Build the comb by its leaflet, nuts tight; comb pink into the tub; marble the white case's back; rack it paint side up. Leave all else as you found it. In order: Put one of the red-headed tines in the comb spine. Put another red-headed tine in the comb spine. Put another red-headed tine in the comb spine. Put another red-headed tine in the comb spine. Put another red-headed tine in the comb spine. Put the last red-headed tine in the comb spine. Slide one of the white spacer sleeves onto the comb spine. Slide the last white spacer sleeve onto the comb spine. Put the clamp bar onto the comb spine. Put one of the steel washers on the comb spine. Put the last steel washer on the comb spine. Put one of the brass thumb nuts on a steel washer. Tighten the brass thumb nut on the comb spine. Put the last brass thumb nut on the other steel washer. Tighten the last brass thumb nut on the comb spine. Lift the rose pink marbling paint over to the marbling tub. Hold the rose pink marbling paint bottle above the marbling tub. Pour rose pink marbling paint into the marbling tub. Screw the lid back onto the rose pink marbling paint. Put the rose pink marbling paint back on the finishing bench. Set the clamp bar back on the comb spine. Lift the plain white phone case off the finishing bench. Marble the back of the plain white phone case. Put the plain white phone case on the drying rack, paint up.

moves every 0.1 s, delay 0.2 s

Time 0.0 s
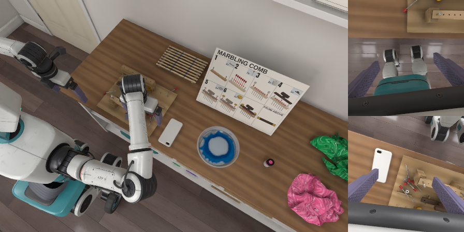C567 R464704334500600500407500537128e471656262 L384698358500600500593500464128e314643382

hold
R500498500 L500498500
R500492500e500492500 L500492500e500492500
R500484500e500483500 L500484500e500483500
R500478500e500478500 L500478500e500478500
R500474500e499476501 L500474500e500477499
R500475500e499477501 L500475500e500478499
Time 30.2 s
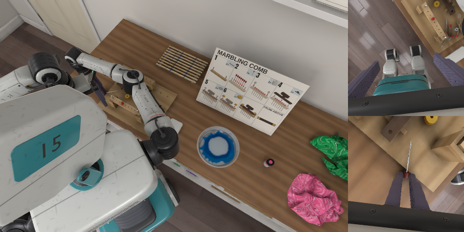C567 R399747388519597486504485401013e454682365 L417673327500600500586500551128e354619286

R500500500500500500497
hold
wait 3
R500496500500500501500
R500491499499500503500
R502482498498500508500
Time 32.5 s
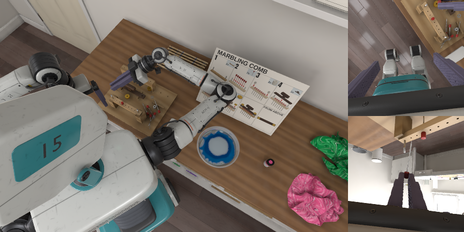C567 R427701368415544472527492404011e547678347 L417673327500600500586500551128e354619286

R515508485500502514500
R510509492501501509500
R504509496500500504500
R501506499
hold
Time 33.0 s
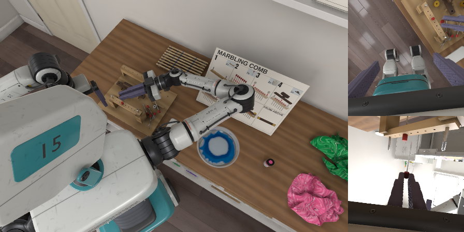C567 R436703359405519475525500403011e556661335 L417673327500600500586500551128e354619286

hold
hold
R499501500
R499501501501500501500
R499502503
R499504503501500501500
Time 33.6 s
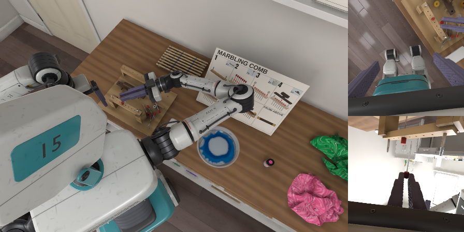C567 R436705359405518475525499403011e556662336 L417673327500600500586500551128e354619286

R500506501
R500507500
R500506500
R500505501
R500505501500500499500
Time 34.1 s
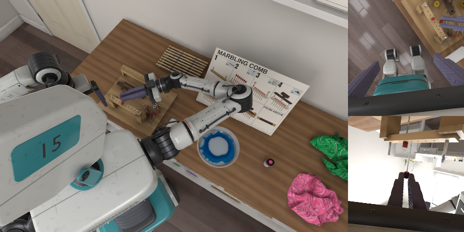C567 R435707360405517475525501403011e555664337 L417673327500600500586500551128e354619286

hold
hold
R501501501
R501498500500500500500
R501496500499500503500
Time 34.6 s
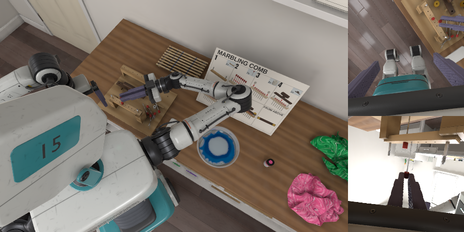C567 R435708360405516475526501403011e555665337 L417673326500600500586500551128e354619286

R501496500498500506500
R500499500498500508500
R500500501498500508500
R501502501498500507500
R501504500498500505500
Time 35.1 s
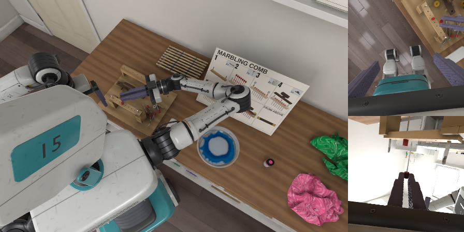C567 R435706360403506475525501403011e555666338 L417673327500600500586500551128e354619286

R500505500499500503500
R500505500
R500503500
hold
hold
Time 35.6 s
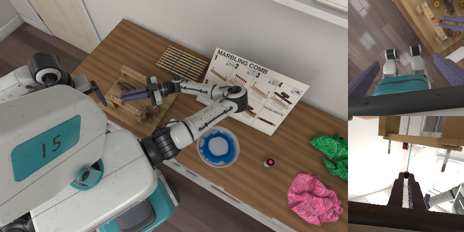C567 R436708360403499475525501403011e554671339 L417673327500600500586500551128e354619286

R500506500
R500513500
R500520499
R500524500
R500525500
R500523500500500500507
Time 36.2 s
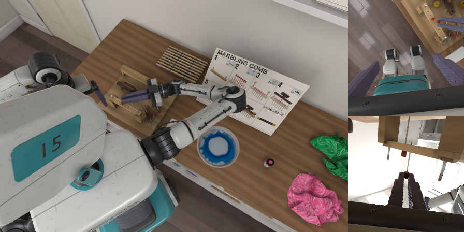C567 R436714360403500475525501403011e553674340 L417673327500600500586500551128e354619286

R500515500
R500510500
hold
hold
hold
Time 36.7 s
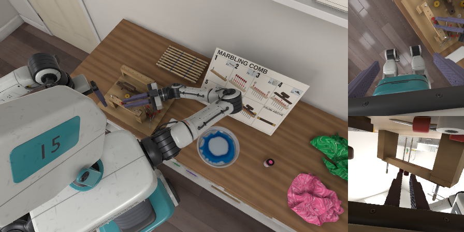C567 R435723360403502475525501403018e551679342 L416673326500600500586500551128e354619286

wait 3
R503499501
R503494501499500503500
R502488501504500500500
R500482500511499497500
R500484500520497491500
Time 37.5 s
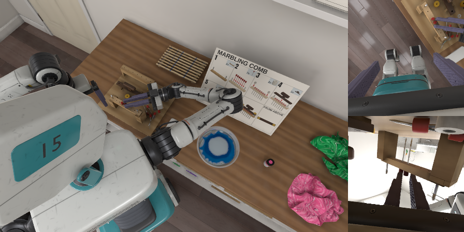C567 R436722360403503474526502403018e552678341 L417673327500600500586500551128e354619286

R502489501528495486500
R504497502533492483500
R507504503535490482496
R510512505534487481500
R513517506532483480500
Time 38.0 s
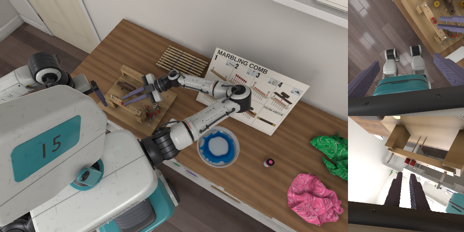C567 R437717361413542475543543421018e555664337 L417673327500600500586500551128e354619286

R514520508531480480500
R515521509529478479500
R515520509527476478500
R516519509524475478500
R517518509521473477500
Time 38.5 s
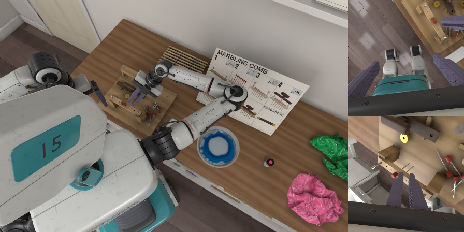C567 R444726364442579482580552469014e552671342 L417673327500600500586500551128e354619286

R517518508518471476500
R516516507515472476500
R514513506512474478500e465512523
R511509504508480483500e476501517
R507506502504487489500e485495511
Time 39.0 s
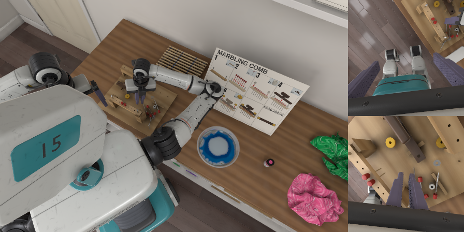C567 R453735369486599496595515529014e535689356 L417673327500600500586500551128e354619286

R503503501502494495500
R501501500
hold
hold
R500504499
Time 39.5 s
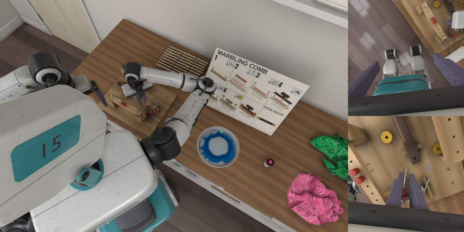C567 R455737370500600501589499545014e527688361 L417673327500600500586500551128e354619286

R500509499499500500500
R500513500
R500515500
R500515500
R501513500
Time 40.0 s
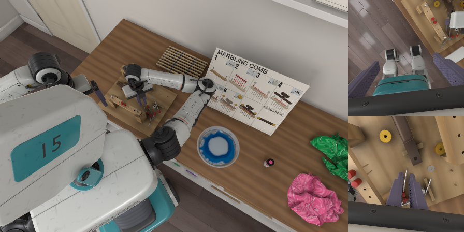C567 R455741370500600500589500545014e528689360 L417673327500600500586500551128e354619286

R500510500
R500507500
hold
hold
R500501500500500500497
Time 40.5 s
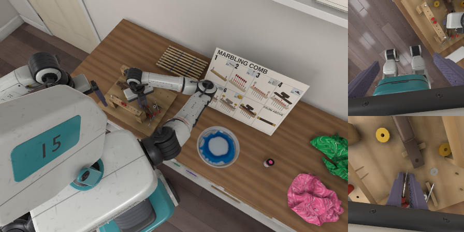C567 R455747370500600500589500545014e529691359 L417673327500600500586500551128e354619286

hold
R500501500500500500497
hold
R500501500500500500497
R500501500500500500497
hold
R500501500500500500497
hold
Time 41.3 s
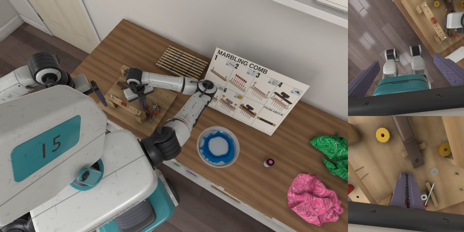C567 R455747370500600500589500545005e529691359 L417673327500600500586500551128e354619286

hold
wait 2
R500498500500500500506
R500493500
R500485500500502500500
R498478501500504500500
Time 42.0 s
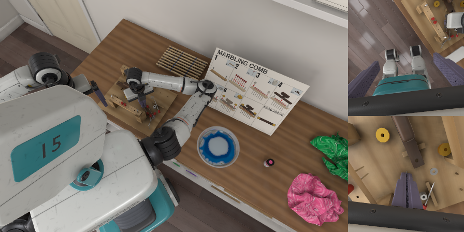C567 R455746370500600500589500545002e529691359 L417673327500600500586500551128e354619286

R492474507500506501500e488492509
R485474513500510500500e483486514
R476475521500513500500e473479519
R469476528500515500500e468476520
R465478531500516500500e466475518
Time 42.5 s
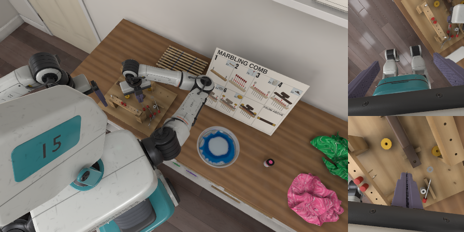C567 R451733374500600500594500533002e521684366 L417673327500600500586500551128e355619286

R463482532501516501500e465473515
R463492531501516501500e462481512
R463502530501516500500
R461515528501516501500
R460524526501516501500
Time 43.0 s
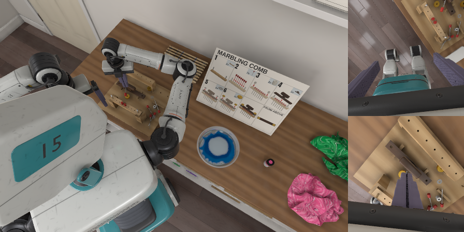C567 R433725389500600499600500506002e504674372 L417673327500600500586500551128e355619286

R460529525501516500500
R460530525502516501500
R466531522502514501500
R473529517501511501500
R483524511501507501500
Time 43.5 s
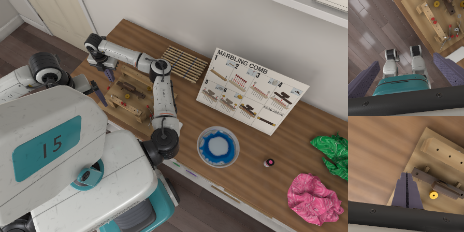C567 R411736403500600499597499475002e479677373 L417673327500600500586500551128e355619286

R491519506
R497514502501501500500
R499509500500501500511
R500505500
hold
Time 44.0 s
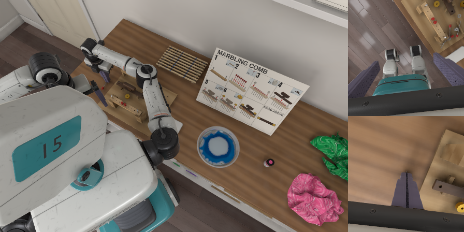C567 R403748409500600500593500464002e468680370 L417673327500600500586500551128e355619286

hold
hold
hold
R500497500501500500500
R500493499503500499500
R498488496507500497500
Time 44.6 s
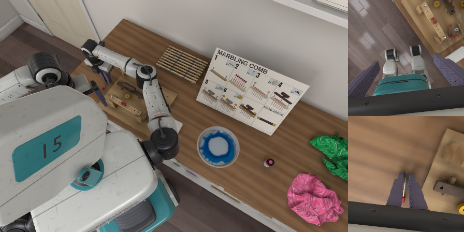C567 R403748409500600500593500463013e468681370 L417673327500600500586500551128e355619286

R496485491512500495508
R494486484518500493500
R492488479521500491500
R491489476522500491500
R491491477520500492500
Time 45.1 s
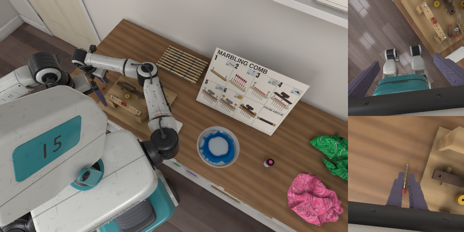C567 R401742403508597523593501464013e469678371 L417673327500600500586500551128e355619286

R493494483514500494500
R496496490509500496500
R498498495
hold
hold
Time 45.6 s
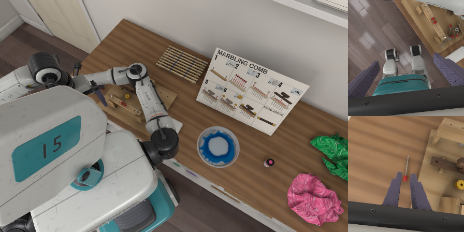C567 R397738394518585549593501464021e460676368 L417673327500600500586500551128e355619286

R501500500500500500500
hold
hold
R500504501
R501508502500501499500
R502512503
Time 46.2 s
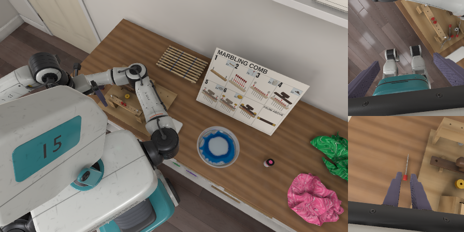C567 R397738394519585550593501464021e459676368 L417673327500600500586500551128e355619286

R502514504499500499500
R502514504
R501512504500500500500
R501509503
R500506501
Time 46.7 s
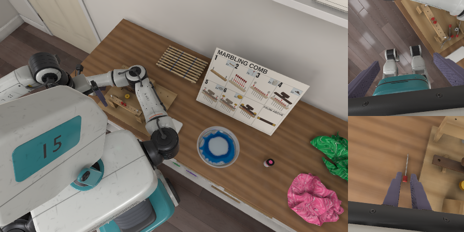C567 R398745396520585549593499463021e459679367 L417673327500600500586500551128e355619286

R500503501
hold
R500501500500500500496
hold
hold
hold
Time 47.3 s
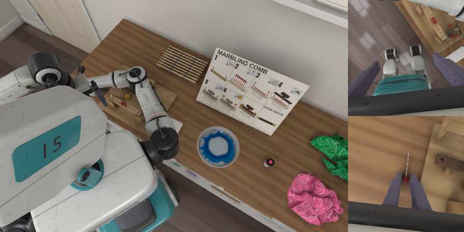C567 R398747396520585549593499463021e459680367 L417673327500600500586500551128e355619286

R501501500500500500496
hold
R501500500500500500497
hold
R500500501500500499497
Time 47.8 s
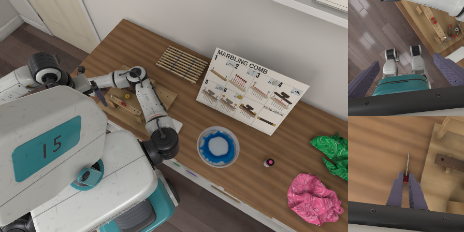C567 R398747396520585549593500463011e459680367 L417673327500600500586500551128e355619286

hold
hold
hold
R500497500499500501500
R500492499498501503500
R504482497496502507500
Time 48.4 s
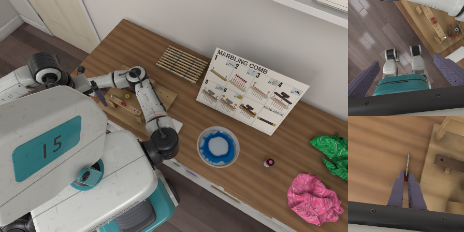C567 R398747397521585549593499463011e459680367 L417673327500600500586500551128e355619286

R508474495493503512500
R515467492489506518500
R520463488485508523500
R524459487482508525500
R525457486481509525500
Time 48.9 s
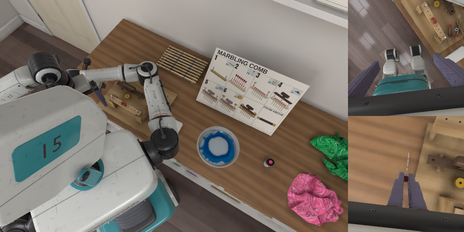C567 R402736394506592539590512458011e473677372 L417673327500600500586500551128e355619286

R525456485479509523500
R526457483477508522500
R527464479476508521500
R528472474475508519500
R530483467474507518500
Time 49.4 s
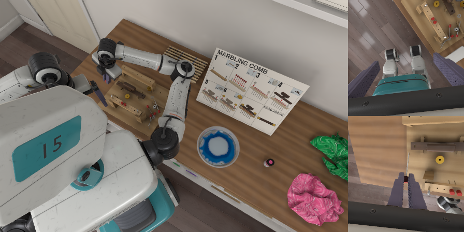C567 R416712386466594506571530436011e508676372 L417673327500600500586500551128e354619286

R531492461473506517500
R532498458473505516500
R531501460474504515500
R525505468478503511500
R517508478484502508500
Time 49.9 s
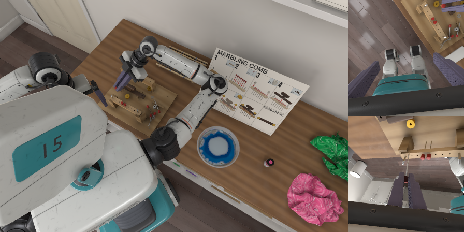C567 R434704366434569470552512415011e546675349 L417673327500600500586500551128e354619286

R509510489491500505500
R504510496
hold
R500502500499500499500
R500501500
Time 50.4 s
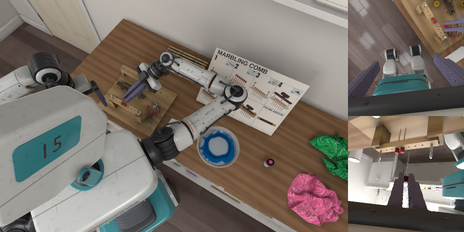C567 R441708357427554459549501413011e552671342 L417673327500600500586500551128e355619286

hold
hold
R500500501
R499500501
R499501502
R499503502
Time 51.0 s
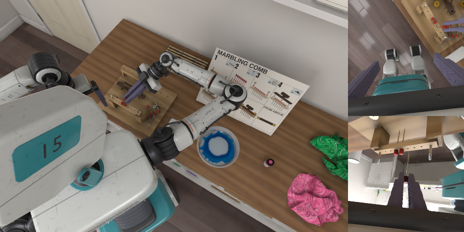C567 R441708357427555459549500413011e552671342 L417673327500600500586500551128e355619286

R499506501
R499507500
R500506500
R500506500
R500507500
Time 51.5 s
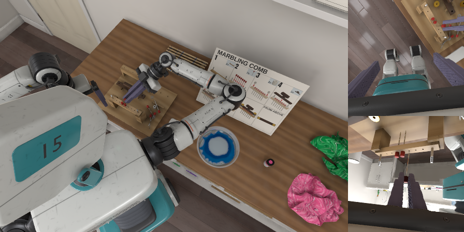C567 R440710358427554459549500413011e551672343 L417673327500600500586500551128e355619286

hold
hold
R500504500
R500501500501500498500
R500499500502500496500
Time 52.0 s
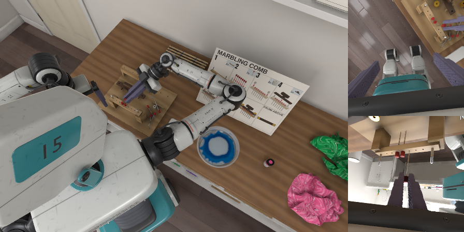C567 R440710358427554458549500413011e551672343 L417673326500600500586500551128e355619286

R500498500504500495500
R500499500504500496500
R500502500502500497500
R500505500
R500505500
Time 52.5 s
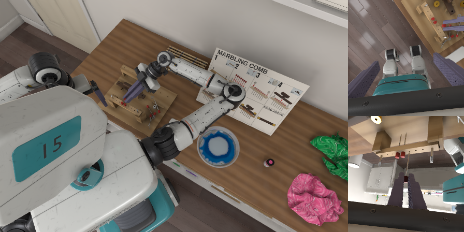C567 R440710358430560461549501413011e551672344 L417673327500600500586500551128e355619286

hold
hold
R500502500
R500500500501500499500
R500498500502500497500
R501497500503500496500
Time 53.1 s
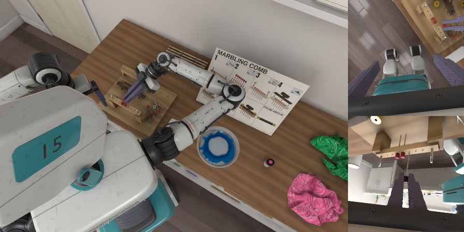C567 R440710358430560461549501413011e550673344 L417673327500600500586500551128e355619286

R500500500502500497500
R500503500501500498500
R500505500
R500504500
R500505500
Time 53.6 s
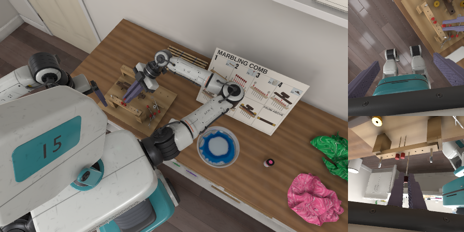C567 R440710358434565463549501413011e550673345 L417673327500600500586500551128e355619286

R500505500500500499500
hold
hold
R500502500
R500499500
R500497500
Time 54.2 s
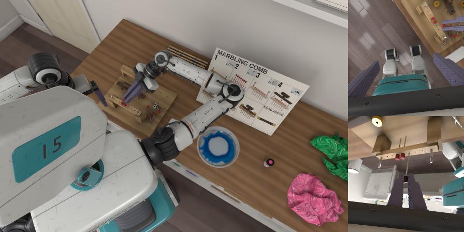C567 R440710358433565463549501413011e550673345 L417673326500600500586500551128e355619286

R499497499
R499500499
R499504500
R499505500
R500505500
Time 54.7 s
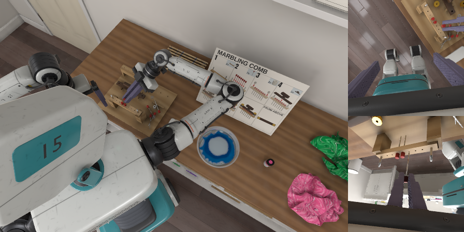C567 R440709358434566463549501413011e549673345 L417673327500600500586500551128e355619286

hold
hold
hold
R500502500
R500499500
R501497501
